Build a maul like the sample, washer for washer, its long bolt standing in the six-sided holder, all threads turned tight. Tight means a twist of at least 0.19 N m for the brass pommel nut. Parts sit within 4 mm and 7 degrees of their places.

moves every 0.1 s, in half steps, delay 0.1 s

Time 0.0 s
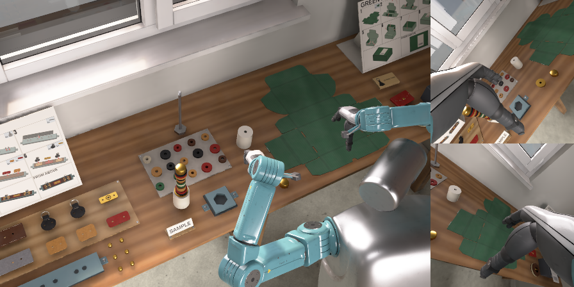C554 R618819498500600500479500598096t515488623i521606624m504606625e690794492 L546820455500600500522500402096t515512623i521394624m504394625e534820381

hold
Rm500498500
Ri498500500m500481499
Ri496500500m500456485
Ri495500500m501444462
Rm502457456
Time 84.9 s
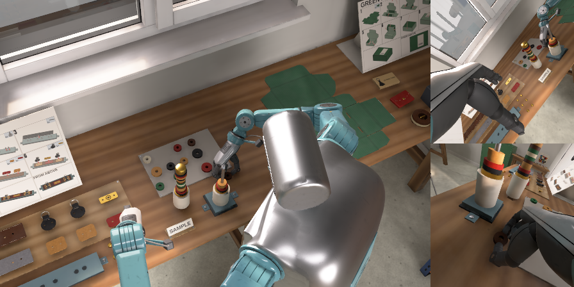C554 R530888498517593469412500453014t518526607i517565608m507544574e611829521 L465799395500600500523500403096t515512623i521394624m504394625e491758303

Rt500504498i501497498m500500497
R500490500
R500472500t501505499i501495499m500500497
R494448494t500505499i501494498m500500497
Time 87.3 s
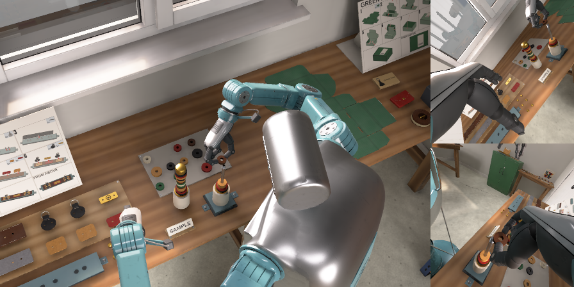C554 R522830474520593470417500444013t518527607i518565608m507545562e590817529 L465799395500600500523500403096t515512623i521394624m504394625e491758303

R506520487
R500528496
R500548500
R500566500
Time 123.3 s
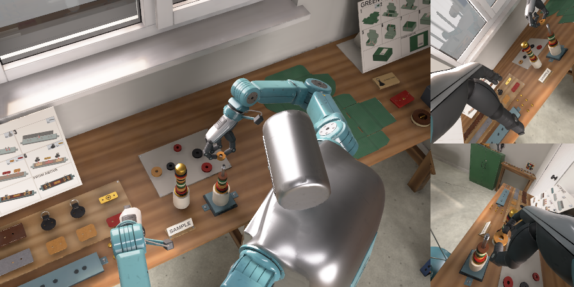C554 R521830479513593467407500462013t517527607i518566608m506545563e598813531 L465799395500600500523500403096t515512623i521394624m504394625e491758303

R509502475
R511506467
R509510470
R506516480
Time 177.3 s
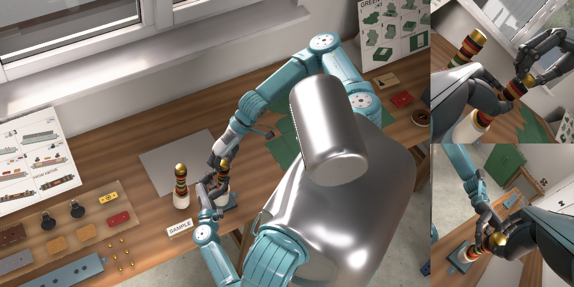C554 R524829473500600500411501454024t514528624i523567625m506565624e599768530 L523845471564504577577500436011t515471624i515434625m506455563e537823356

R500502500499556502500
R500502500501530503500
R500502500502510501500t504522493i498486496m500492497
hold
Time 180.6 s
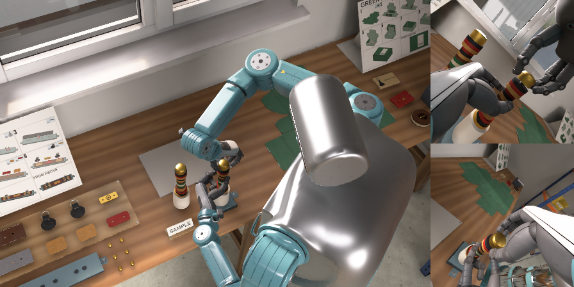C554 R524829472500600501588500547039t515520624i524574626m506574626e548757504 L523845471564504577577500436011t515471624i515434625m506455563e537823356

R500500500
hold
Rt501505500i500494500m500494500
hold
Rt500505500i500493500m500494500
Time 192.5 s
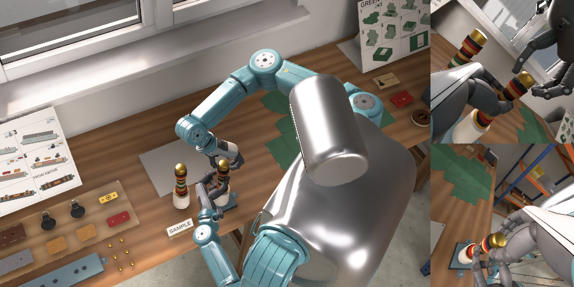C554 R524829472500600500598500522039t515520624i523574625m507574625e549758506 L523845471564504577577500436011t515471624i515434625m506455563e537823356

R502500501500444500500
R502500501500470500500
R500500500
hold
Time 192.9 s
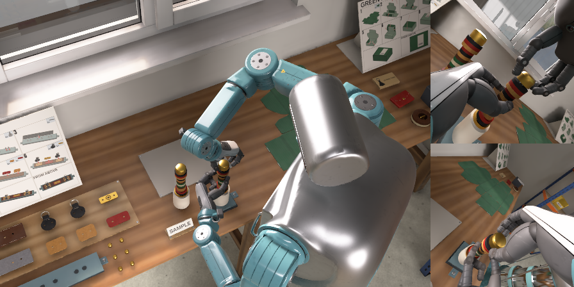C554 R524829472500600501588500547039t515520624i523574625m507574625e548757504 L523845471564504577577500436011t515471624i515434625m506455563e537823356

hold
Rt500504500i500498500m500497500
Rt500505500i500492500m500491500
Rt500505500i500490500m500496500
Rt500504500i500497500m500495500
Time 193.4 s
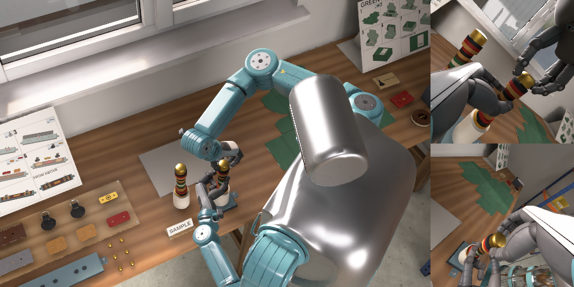C554 R524829472500600501588500547034t515523624i524572625m507571625e547757504 L523845471564504577577500436011t515471624i515434625m506455563e537823356

Rt500499500i500499500m500497500
Rt500509498i500498499m500496499
Rt502521494i499491498m499491497
Rt502524493i499490497m499490496
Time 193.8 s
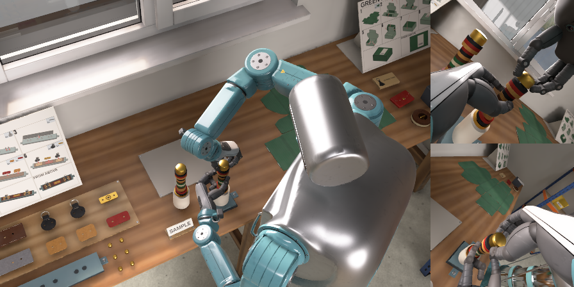C554 R524829472500600501589500547028t515524624i524568625m507566625e547757504 L523845471564504577577500436011t515471624i515434625m506455563e537823356

R500500500500508500500t502523493i499489497m499489496
R500500500500536500500i498488497
R500500500500568500500
R500500500500594500500i498489497e526512526
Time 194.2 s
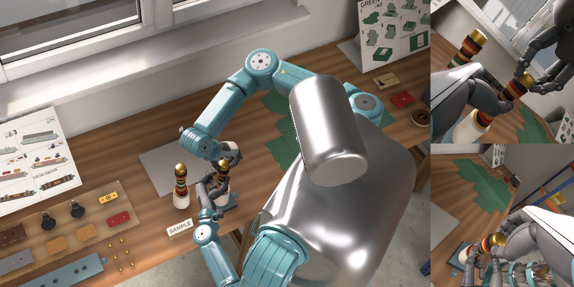C554 R524829472500600501595500531024t515526624i524566625m506565625e549759506 L523845471564504577577500436011t515471624i515434625m506455563e537823356

R500500500499608502500
R497500501499614502500t503525492i499488497m500489496
R497500501499614502500t503523493i499489497m500491496e558510551
R497500501500614500500t503525492i498488497m500489496
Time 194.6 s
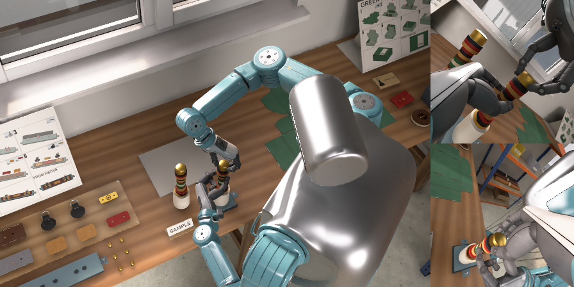C554 R524829472500600501589501454024t515527624i524566625m506565625e559761514 L523845471564504577577500436011t515471624i515434625m506455563e537823356

R499500502500614500500t504528490i498486496m500488495e577502554
R499500502499614502500
R499500502499612502500t504525491i498487496m500489495e590494548
R499500502499612502500t504527491i497486496m499488495
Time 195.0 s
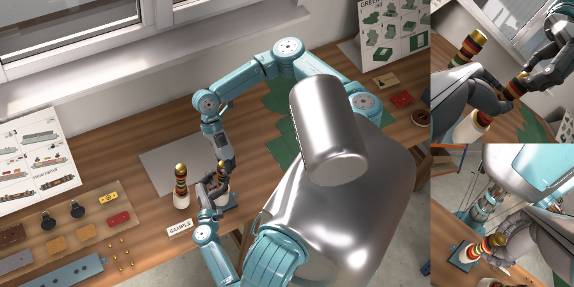C554 R523829472500600501526501403024t515527624i525566625m506565625e576761525 L523845471564504577577500436011t515471624i515434625m506455563e537823356

R499502502500610500500t503525492i497487496m499489496
R499502502500598500500t503524492i498488496m499490496e563476524
R501502503499586502500t503522493
R500502500499578502500t503521494i498489497m500491497e544502509
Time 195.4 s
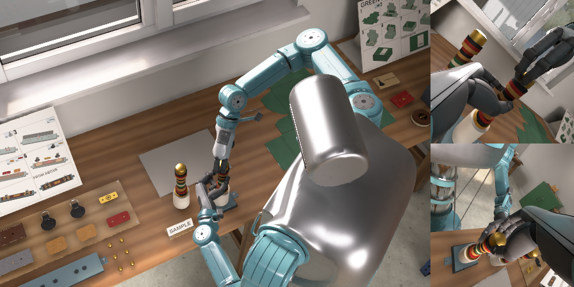C554 R523830472500600501453501412024t515527624i524566625m506565625e590757531 L523845471564504577577500436011t515471624i515434625m506455563e537823356

R501502498500578500500i498489497e548542502
R501500498500578500500t502522493e548570492
R499500502499576502500e540578485
R498500503499568502500
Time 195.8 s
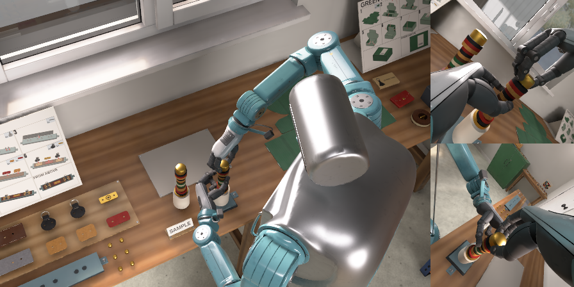C554 R524829472500600500414501450024t515526624i524566625m506565625e599769530 L523845471564504577577500436011t515471624i515434625m506455563e537823356

R499500502502552501500t503523493i498488497m500490496
R497500501502528501500
Rt502517495i499491497m500493497
hold
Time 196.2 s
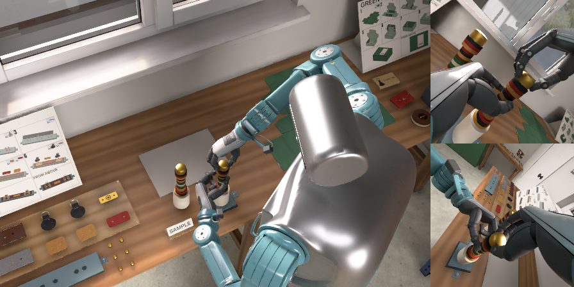C554 R523829472500600501402500478024t515527624i523566625m506565625e600774528 L523845471564504577577500436011t515471624i515434625m506455563e537823356

Rt502516496i499491498
R500500500500498500500t501509498i499495499m500496499
R500500500500494500500t500501500i500499500m500499500
R500500500500482500500t500499500i500501500m500501500
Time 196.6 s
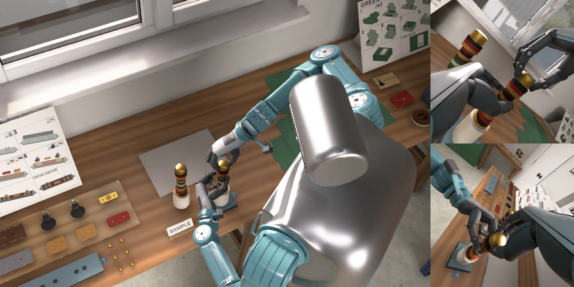C554 R523829472499600501403500476026t516525624i524567625m506565625e600773528 L523845471564504577577500436011t515471624i515434625m506455563e537823356

R500502500501464498500t500499500i500502500m500502500
R500502500501444498500t500499500i499502500m500503500
R498500499498428499500t500498500i500503500m500503500e479456510
R498498499498420499500t500495500i500505500m500507500
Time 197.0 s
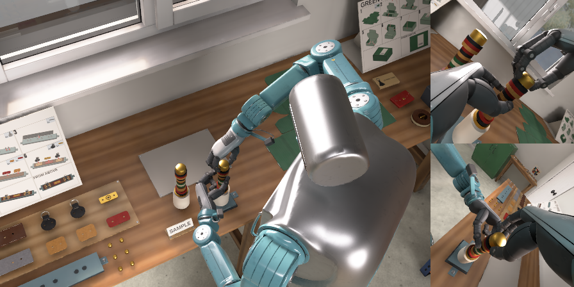C554 R523830472500600501418501442031t515523624i524570625m506568625e598767530 L523845471564504577577500436011t515471624i515434625m506455563e537823356

R498498499500416500500i500505500
R499500497500414500500t500497500i500503500
R499500497500410500500t500499500
R501500498498404499500
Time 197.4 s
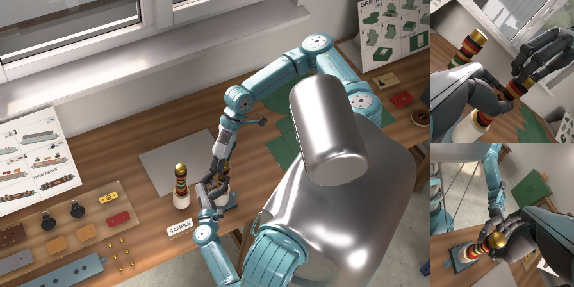C554 R523830472500600501467501406040t515519624i524574625m506574625e588764529 L523845471564504577577500436011t515471624i515434625m506455563e537823356

R502500497498400499500
R502500497500398500500
R499500497500398500500t500501500e411496460
R501500498501398498500
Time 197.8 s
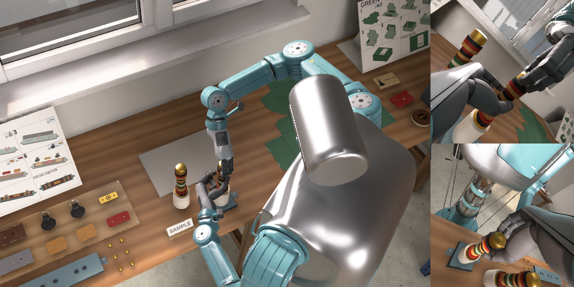C554 R523830472500600500539500408040t515519624i524574625m506574625e572766522 L523845471564504577577500436011t515471624i515434625m506455563e537823356

R501500498503398499500
R503500499502398501500e429482455
R502500501502400501500
R502500501501400498500
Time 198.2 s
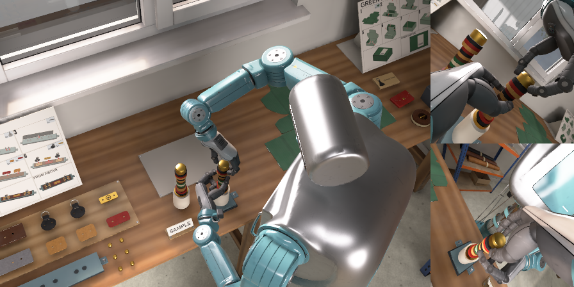C554 R524829472499600500587500450039t515520624i524574625m506574625e560764515 L523845471564504577577500436011t515471624i515434625m506455563e537823356

R501500498501400498500e453484458
R500500500500398500500e457462463
R502500501500410500500
R502500501500428500500e480474483
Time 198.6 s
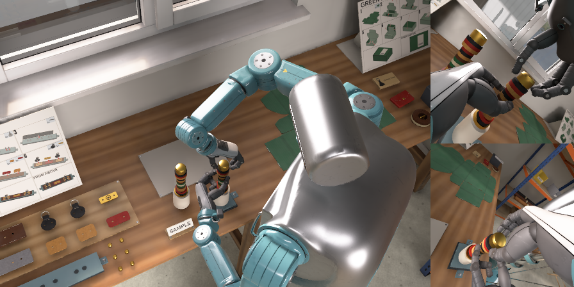C554 R524829472500600500598500521039t515520624i524574625m506574625e550760507 L523845471564504577577500436011t515471624i515434625m506455563e537823356

R502500501500454500500
hold
R500500500500496500500
hold
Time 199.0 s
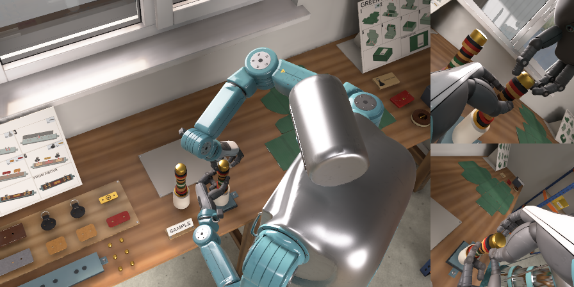C554 R524829472500600500588500547039t515520624i524574625m506574625e547756504 L523845471564504577577500436011t515471624i515434625m506455563e537823356

Rt500501500m500499500
Rt500505500i500495500m500495500
hold
Rt500505500i500495500m500495500
Rt500504500i500495500m500495500
Rt499500500i500498500m500498500
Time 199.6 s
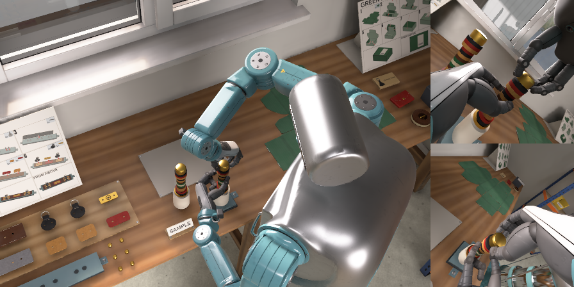C554 R524829472500600500588500547030t515524625i524569625m506569625e547756504 L523845471564504577577500436011t515471624i515434625m506455563e537823356

Rt501513497i499494499m500495498
Rt502525492i498489497m500490496
Rt503534487i498485495m499486494
R500500500500520500500t503531488i498485495
R500500500500550500500t503532487i498482494m499485494
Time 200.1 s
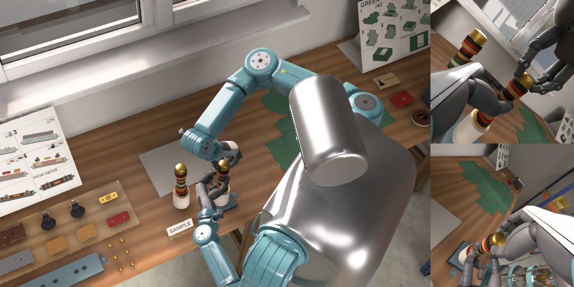C554 R524830472500600500591500542024t515528624i524567625m505565625e548757504 L523845471564504577577500436011t515471624i515434625m506455563e537823356

R500500500500578500500m500486494
R498500499500600500500t505531488e531518529
R498500499499612502500t505529489i498484495m501487495
R498500499499614502500t505526491i498485496m501489496e553512548
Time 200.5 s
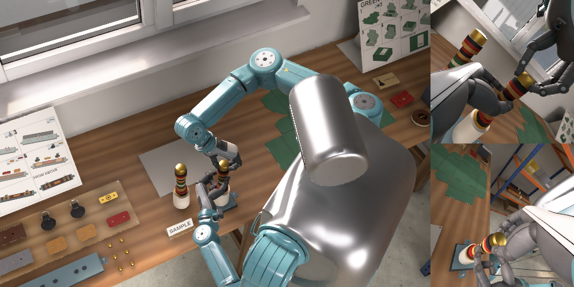C554 R524830472500600501597500476023t514528624i524567625m505565624e554761510 L523845471564504577577500436011t515471624i515434625m506455563e537823356

R500500500499614502500t504524492i498487496m500490496
R497500501500614500500t504521494i497488497m500491497e572502555
R499500502500614500500t504519494i497490497m500492497
R499500502499614502500t504517495m500493498
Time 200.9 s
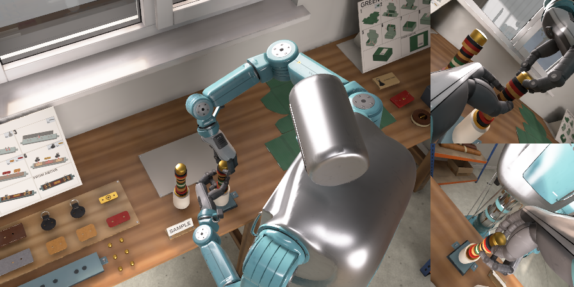C554 R523830472500600501548501412024t514527624i524567625m506565625e568762521 L523845471564504577577500436011t515471624i515434625m506455563e537823356

R499500502499614502500m500494498e591492546
R499502502500614500500t503519495i498489497m500493498
R499502502500604500500t503522493i498487496m500491497
R499500502499592502500t504525492i498486496m499490496
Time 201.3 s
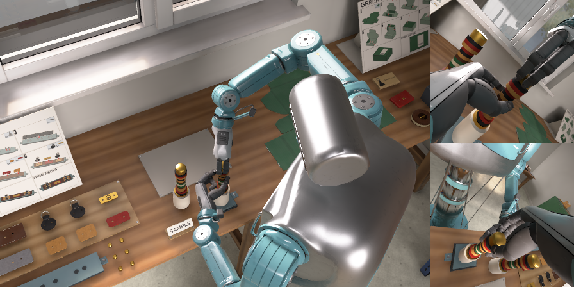C554 R523830472500600501469501405024t515527624i524567625m506565625e586759529 L523845471564504577577500436011t515471624i515434625m506455563e537823356

R500502500499582502500
R500502500500578500500e543514506
R501500498500578500500t504524492m500491497e546548498
R500500500500580500500e544572490
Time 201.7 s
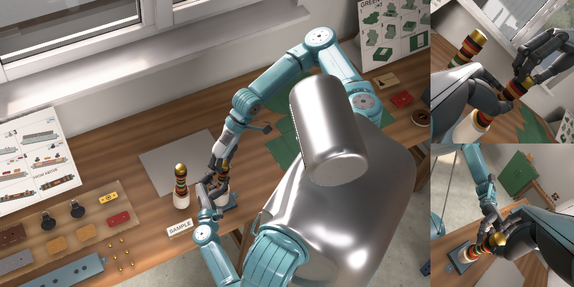C554 R523830472500600501422501437024t515527624i524567625m505564624e596762531 L523845471564504576577500436011t515471624i515434625m506455563e537823356

R499500502499574502500e533572485
R498500503499564502500
R498500503500542500500
R497500501500518500500t504523493i498487496m500492497
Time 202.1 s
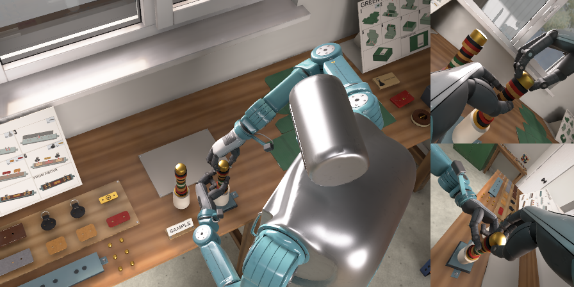C554 R523830473500600500403500476024t515527624i524567625m506564625e600773528 L523845471564504577577500436011t515471624i515434625m506455563e537823356

hold
Rt503522493
Rt503518495i498489497m500494498
R500500500500496500500t501508498i499495499m500497499
R500500500500492500500t500499500i500501500m500501500
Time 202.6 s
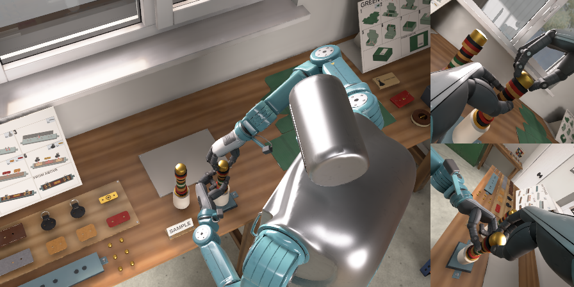C554 R523830472500600500403500477024t515527624i524567625m506565625e600773528 L523845471564504577577500436011t515471624i515434625m506455563e537823356

R500502500500476500500t500499500i500501500
R500502500500456500500t500499500i500502500m500502500
R500500500501436498500t500499500i500502500m500503500
R498500499500424500500t500496500i500504500m500505500e473454509
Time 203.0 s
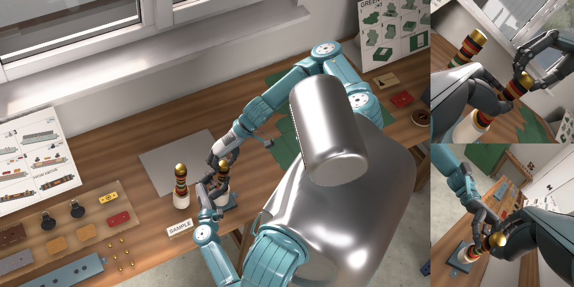C554 R523830472501600501414501450030t516524624i524570626m506567625e599769530 L523845471564504577577500436011t515471624i515434625m506455563e537823356

R497500498500418500500t499494500i500506500m500508500
R498498499500416500500i500503500m501506500
R501500498500414500500t499498500m501503500
R499498497498408499500
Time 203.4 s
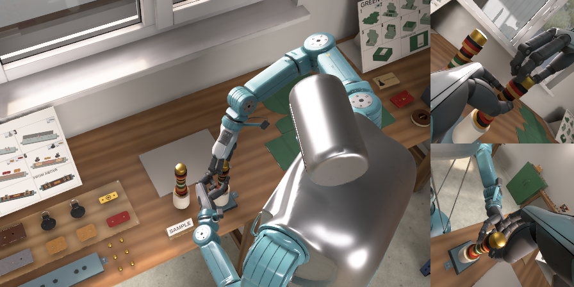C554 R523830472500600501450501413040t515519625i524574626m506574625e593764530 L523845471564504577577500436011t515471624i515434625m506455563e537823356

R500500496498400499500t500501500
R500500496500398500500
R501500498500398500500
R501498498500398500500e414496460
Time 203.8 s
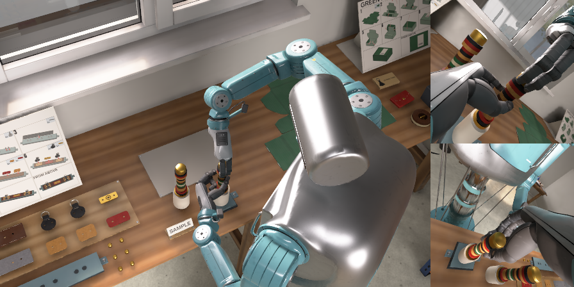C554 R523830472500600500528500404040t515520624i524574626m507574625e575767523 L523845471564504577577500436011t515471624i515434625m506455563e537823356

R501500498501398498500
R503500499503398499500e423484453
R503500499502400501500
R502500501502400501500e441482455
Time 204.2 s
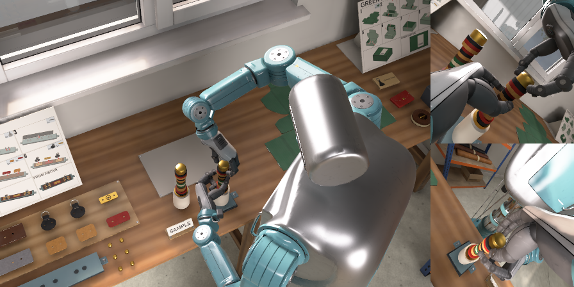C554 R524830471500600500585500448039t515520624i524574626m507574625e559764514 L523845471564504577577500436011t515471624i515434625m506455563e537823356

R502502501501400498500
R500500500501398498500e454472461
R500500500500402500500e461460468
R502500501500418500500
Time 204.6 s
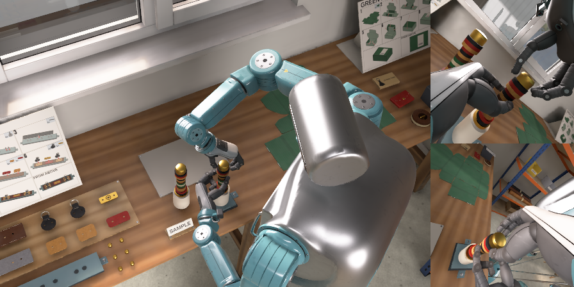C554 R524830472500600500599500510039t515520624i524574626m507574625e551761508 L523845471564504577577500436011t515471624i515434625m506455563e537823356

R502500501500438500500
R500500500500464500500
hold
R500500500
